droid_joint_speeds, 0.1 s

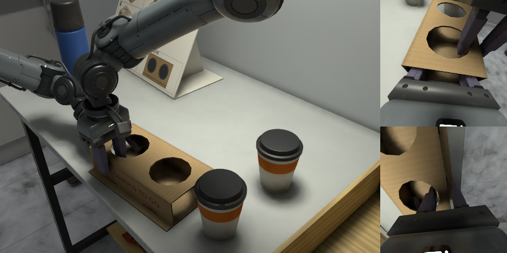R joints 54 34 -123 117 -51 -50 72, 158 -154 52, 0 0 -100, -100 -4 0, 37. L joints -18 -4 -16 76 -55 -24 145, 211 -116 21, 3 -86 -51, -100 -4 0, 72. Torso joints 710. Base. Camera -165 -745 579, 57 60 -56, 71 -70 -3

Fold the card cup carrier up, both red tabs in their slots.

[0.00, 0.00, 0.00, 0.00, 0.00, 0.00, 0.00, 0.61, 0.00, 0.00, 0.00, 0.00, 0.00, 0.00, 0.00, 0.23, 0.000, 0.000, 0.000, 0.00]
